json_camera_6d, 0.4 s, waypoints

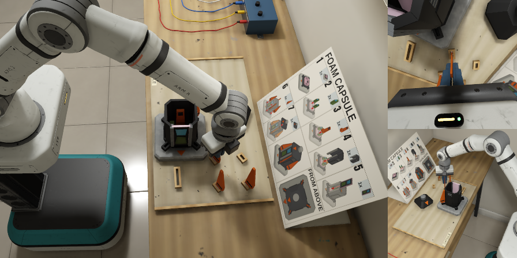R 71 65 908, -5 48 87, 81 -49 32, 3. Base. Camera 911, 4 -48 -87
{"arm": {"position": [0.071, 0.065, 0.908], "rotation": [-0.584, -0.723, 0.368, 0.810, -0.494, 0.315], "gripper": 0.003}, "base": [0.000, 0.000, 0.000]}

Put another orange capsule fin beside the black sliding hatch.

{"arm": {"position": [0.069, 0.036, 0.860], "rotation": [-0.600, -0.723, 0.342, 0.797, -0.507, 0.328], "gripper": 0.000}, "base": [0.000, 0.000, 0.000]}
